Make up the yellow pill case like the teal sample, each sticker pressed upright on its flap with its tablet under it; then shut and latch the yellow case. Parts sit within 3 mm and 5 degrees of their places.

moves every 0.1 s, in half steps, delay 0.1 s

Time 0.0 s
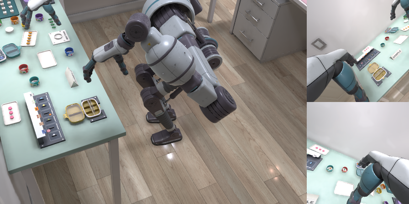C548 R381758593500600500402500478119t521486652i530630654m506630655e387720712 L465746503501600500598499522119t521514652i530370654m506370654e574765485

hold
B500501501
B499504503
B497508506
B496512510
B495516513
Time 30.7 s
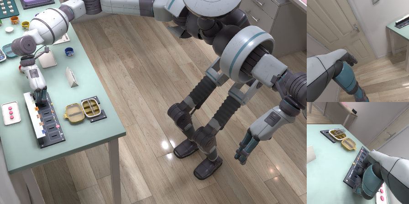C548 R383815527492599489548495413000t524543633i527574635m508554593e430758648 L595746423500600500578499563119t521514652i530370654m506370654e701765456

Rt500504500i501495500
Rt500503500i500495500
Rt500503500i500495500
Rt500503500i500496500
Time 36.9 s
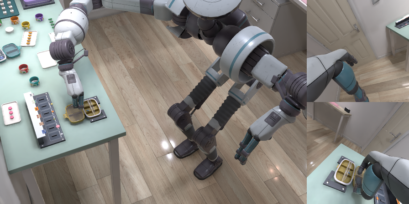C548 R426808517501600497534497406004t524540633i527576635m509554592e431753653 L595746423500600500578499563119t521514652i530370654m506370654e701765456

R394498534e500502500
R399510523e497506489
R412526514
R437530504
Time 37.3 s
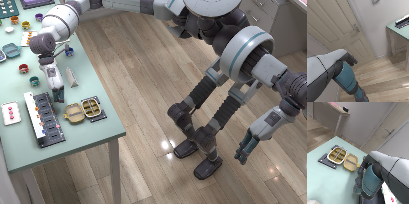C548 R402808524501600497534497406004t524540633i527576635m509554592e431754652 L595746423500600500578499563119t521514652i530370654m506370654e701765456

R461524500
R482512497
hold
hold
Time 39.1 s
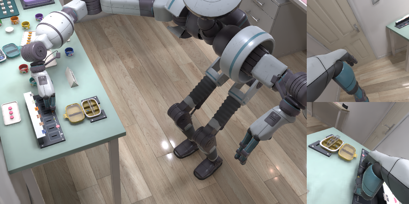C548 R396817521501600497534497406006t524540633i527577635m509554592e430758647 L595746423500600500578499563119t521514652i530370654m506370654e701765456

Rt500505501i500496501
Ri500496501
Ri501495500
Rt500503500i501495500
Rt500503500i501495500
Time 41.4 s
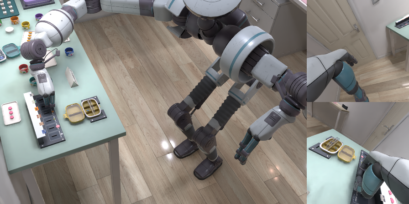C548 R396814521501600497534497406000t524546633i527568635m509555590e430756647 L595746423500600500578499563119t521514652i530370654m506370654e701765456

R548468515
R577460500499500504500
R595468476498500508500e505482520
R602478457497500510500e499484502
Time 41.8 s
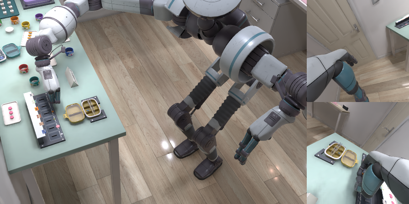C548 R407808521499600497534497406000t524546633i527568635m509555590e431753653 L595746424500600500578499563119t521514652i530370654m506370654e701765456

R601484448496500509500e495486488
R601486446496500509500
R600484452495498511500
R595486469493498517500
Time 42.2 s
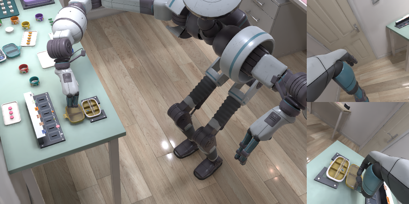C548 R428804511491599495534498406000t524546633i527568635m509555590e430751649 L595746423501600501578499563119t521514652i530370654m506370654e701765456

R590494489490500522500
R580500511488500528500
R567504522488500530500e510496534
R544514520492500523500
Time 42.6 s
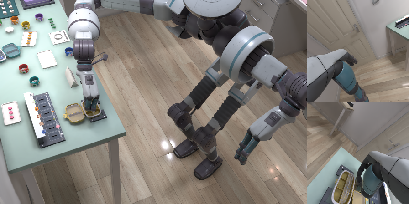C548 R444803509474596488534498406000t524546633i527568635m509555590e431751652 L595746423500600501578499563119t521514652i530370654m506370654e701765456

R524526511494498513500
R506538502
R497544497499500502500
R493536494
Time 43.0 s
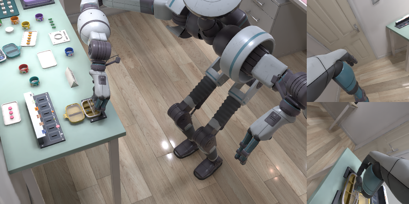C548 R448808511466593485535498406000t524546633i527568635m509555590e432753653 L595746423500600500578499563119t521514652i530370654m506370654e701765456

R495524497
R499510498
hold
hold
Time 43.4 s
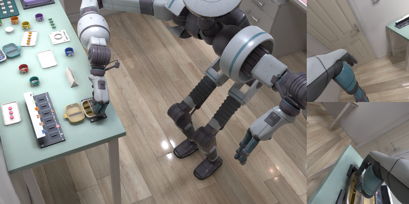C548 R448813510466593485535498406000t524546633i527568635m509555590e432755653 L595746423500600500578499563119t521514652i530370654m506370654e701765456

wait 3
Rt500499500i500501500
hold
Rt500498500i500502500
Rt500495500i499506500m500500502
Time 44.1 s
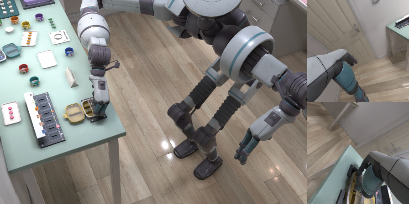C548 R448813510466593485535498406000t524545633i527569635m509555590e432755653 L595746423500600500578499563119t521514652i530370654m506370654e701765456

Rt500494500i499508500
Rm500500502
Rm500500502
hold
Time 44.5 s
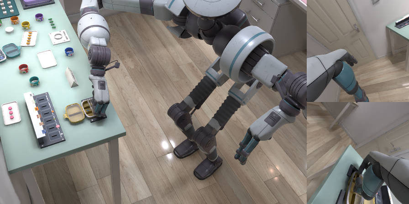C548 R448813510466593485535498406005t524540633i527576635m509554591e432755653 L595746423500600500578499563119t521514652i530370654m506370654e701765456

R500490500
R502472501
R497456503501500498500
R486448505502500494500e500470508
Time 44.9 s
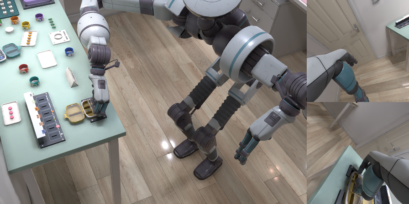C548 R448809510466593485535498406006t524539633i526577635m509554593e431753653 L595746423500600500578499563119t521514652i530370654m506370654e701765456

R455460505503500488500
R418482503507500481500
R389504504509500473500
R379510503510500472500
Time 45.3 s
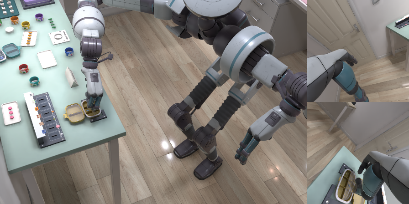C548 R437803511475596488535498406006t524539633i526577635m509554593e432750654 L596746423500600500578499563119t521514652i530370654m506370654e701765456

R379512505510502472500
R381512506512502472500e488506460
R387518503511500476500e486508451
R399528500507500483500e489514456
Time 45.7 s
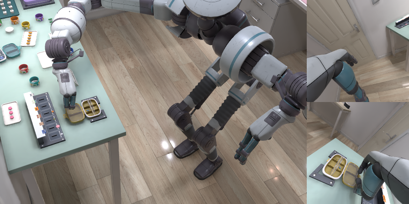C548 R413806513495600495534497406006t524539633i526577635m509554593e429752647 L595746423500600500578499563119t521514652i530370654m506370654e701765456

R422536498e491518463
R447530496
R471518499
R490508499
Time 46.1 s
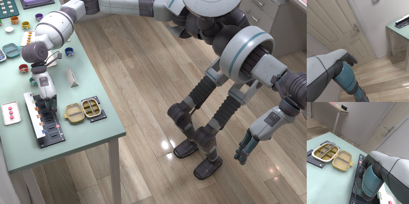C548 R399812513501600497534497406006t524539633i526577635m509554593e428755641 L595746423501600500578499563119t521514652i530370654m506370654e701765456

R500502500500500500500
hold
hold
hold
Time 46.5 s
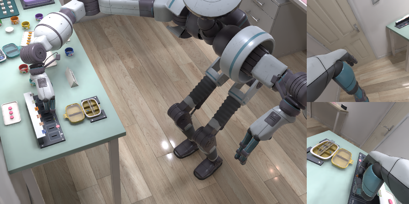C548 R399813513501600497534497406006t524539633i526577635m509554593e428755641 L595746423500600500578499563119t521514652i530370654m506370654e701765456

R503506490
R507512483
R509518482
R506518487
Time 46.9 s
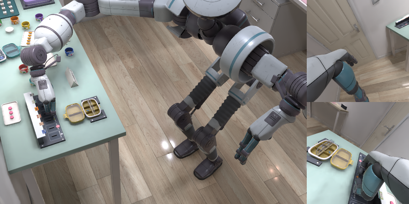C548 R400815510501600497534497406006t524539633i526577635m509554593e428756639 L595746423500600500578499563119t521514652i530370654m506370654e701765456

R502516494
R501512498
R500508500
Ri500501500
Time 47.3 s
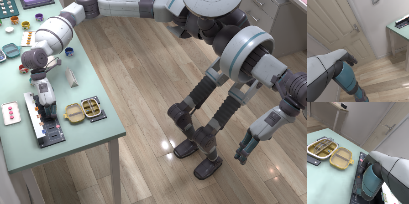C548 R400817509501600497534497406006t524539633i527577635m509554593e428757638 L595746423500600500578499563119t521514652i530370654m506370654e701765456

hold
Rt500499501
Rt501502501i500499501
Rt500505501i500496501
hold
Ri500495500
Rt500503500i500495500
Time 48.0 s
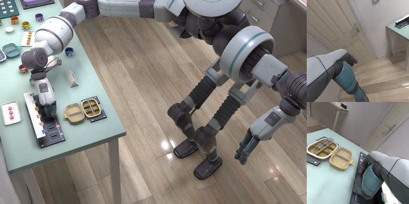C548 R400817509501600497534497406001t524543633i527574635m509554593e428757638 L595746423500600500578499563119t521514652i530370654m506370654e701765456

hold
Rt500503500i500496500
Rt500503500i500496500
Rt500499500i500501500
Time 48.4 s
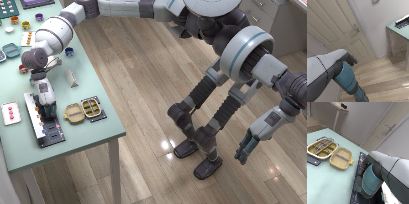C548 R400817509501600497534497406000t524546633i527570635m509554593e428757638 L595746423500600500578499563119t521514652i530370654m506370654e701765456

Rt500500499i500500499m500500499
Rm500500498
Ri500499500m500500497
R500500500
